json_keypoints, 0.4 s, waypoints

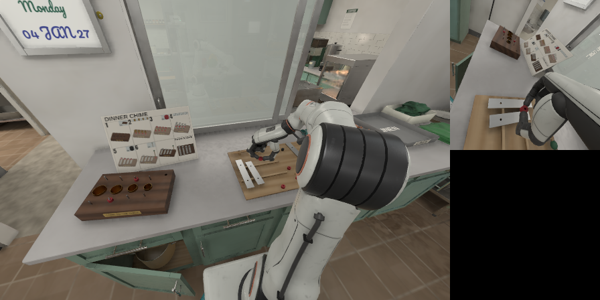R 515 -146 1061, 1 3 -100, 50 86 3, 5, tips 24 46 154, 26 82 156, 9 63 93, -14 60 83, -30 58 75. Base. Camera 24 137 1563, 75 -17 -64, -21 -98 0
{"arm": {"points": [513.6, -149.2, 1180.5, 508.7, -156.5, 1060.2, 521.4, -134.6, 1061.0], "thumb": [24.4, 45.5, 154.1], "index": [25.6, 81.8, 156.2], "middle": [9.4, 62.6, 93.3], "ring": [-13.9, 59.6, 82.7], "little": [-30.3, 57.7, 75.2]}, "base": [0.0, 0.0, 0.000]}

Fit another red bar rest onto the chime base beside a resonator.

{"arm": {"points": [532.1, -5.6, 1186.0, 528.7, -9.6, 1065.6, 539.7, 8.4, 1066.6], "thumb": [24.5, 47.8, 153.2], "index": [25.9, 78.8, 154.9], "middle": [9.4, 62.6, 92.9], "ring": [-14.0, 59.8, 82.6], "little": [-29.8, 57.6, 75.2]}}
